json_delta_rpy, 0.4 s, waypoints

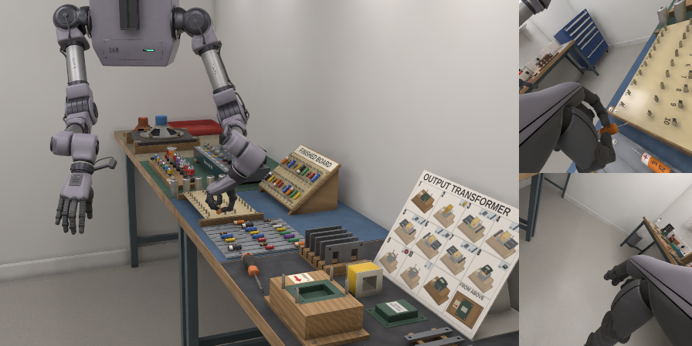R 621 -38 901, 0 -1 -100, 100 0 0, 96, tips 15 -12 123, 26 105 124, 5 106 125, -16 106 122, -40 102 103. L 391 327 858, -3 -1 -100, 16 99 -2, 2, tips 15 -33 108, 22 -56 110, 5 -45 63, -12 -42 56, -28 -39 52. Base. Camera 2290 503 1516, -96 -3 -27, -3 100 1

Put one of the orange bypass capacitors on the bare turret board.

{"right": {"position": {"x": -0.2, "y": -0.1, "z": -0.1}}, "left": {"position": {"x": -42.7, "y": -3.0, "z": -0.4}, "rotation": {"roll": 0.1, "pitch": 1.9, "yaw": 17.3}, "grip": 0.00, "thumb": {"thumb_x": 0.4, "thumb_y": -6.1, "thumb_z": -2.7}, "index": {"index_x": 0.1, "index_y": 6.5, "index_z": -3.5}, "middle": {"middle_x": 0.0, "middle_y": -0.1, "middle_z": -0.2}, "ring": {"ring_x": 0.0, "ring_y": -0.5, "ring_z": 0.0}, "little": {"little_x": 0.0, "little_y": -0.9, "little_z": -0.9}}, "base": {"forward": -0.1, "left": 0.0, "turn_left": 0.0}}
